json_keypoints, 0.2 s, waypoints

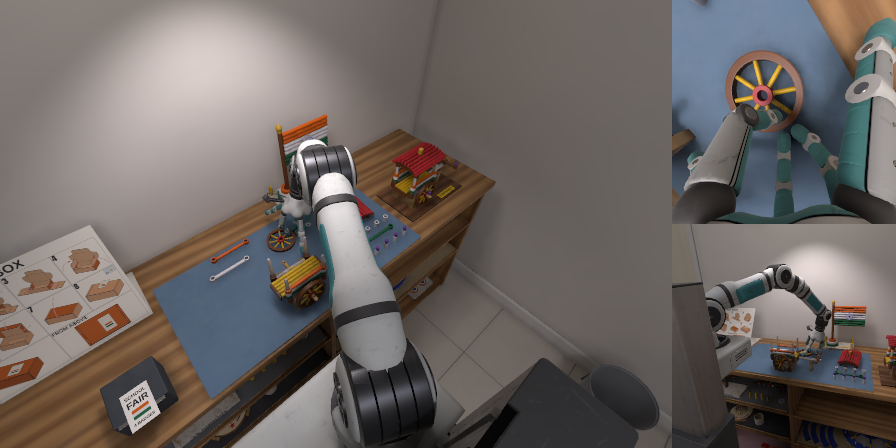R 670 -230 33, 0 27 -96, -1 -96 -27, 19, tips 0 -18 146, 110 -36 132, 10 14 147, -10 14 147, -111 -36 131. Base. Camera 4 134 888, 51 -43 -74, -65 -76 0
{"arm": {"points": [669.2, -262.3, 148.5, 670.1, -211.4, 38.1, 669.6, -249.1, 27.6], "thumb": [0.0, -17.6, 146.5], "index": [109.9, -35.7, 132.0], "middle": [10.0, 14.1, 146.8], "ring": [-10.5, 14.4, 146.7], "little": [-110.7, -35.6, 131.3]}, "base": [0.0, 0.0, 0.000]}

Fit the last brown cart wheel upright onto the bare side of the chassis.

{"arm": {"points": [669.1, -262.9, 140.5, 669.8, -218.6, 28.3, 669.3, -242.1, 21.7], "thumb": [0.0, -9.7, 146.6], "index": [113.3, -36.5, 128.7], "middle": [5.4, 7.6, 146.8], "ring": [-5.9, 7.9, 146.7], "little": [-112.6, -36.6, 129.4]}, "base": [0.3, 0.2, 0.000]}
